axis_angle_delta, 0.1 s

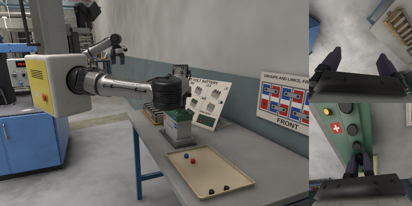R 401 -452 184, 0 0 -100, 88 -48 0, 16. L 549 233 368, 0 0 -100, 0 -100 0, 94. Base. Camera -394 -1015 477, 70 66 -27, 68 -74 -3

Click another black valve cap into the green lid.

right gripper: 3.1
left position: 0.0 0.0 0.0
base: 0.0 0.0 0.0
